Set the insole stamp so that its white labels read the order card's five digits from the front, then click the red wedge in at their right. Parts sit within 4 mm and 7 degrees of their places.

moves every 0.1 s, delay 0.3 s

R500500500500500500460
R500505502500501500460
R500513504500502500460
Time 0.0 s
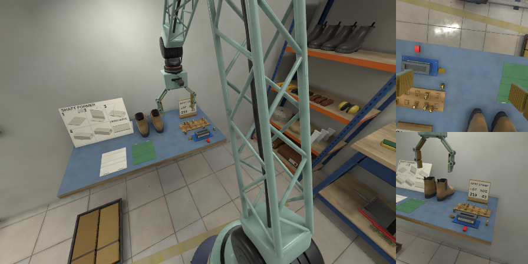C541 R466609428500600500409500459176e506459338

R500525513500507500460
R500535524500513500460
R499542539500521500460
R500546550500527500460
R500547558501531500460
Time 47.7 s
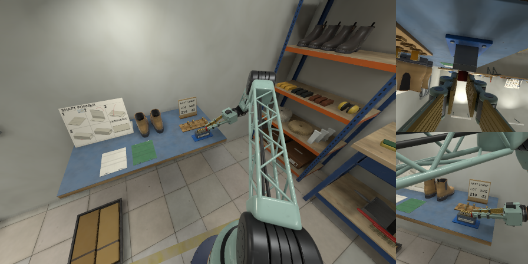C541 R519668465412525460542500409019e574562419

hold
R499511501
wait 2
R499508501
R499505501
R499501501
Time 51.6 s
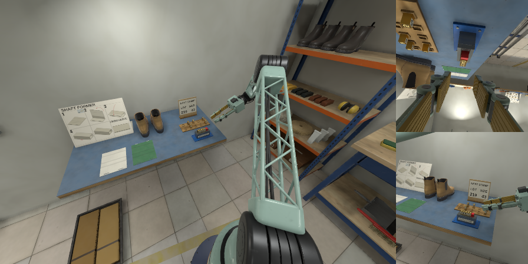C541 R531651471417541462541500409048e578544413

hold
hold
hold
hold
hold
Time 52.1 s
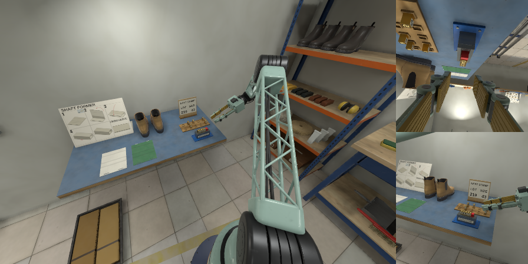C541 R531651471417541462541500409048e578544413

done
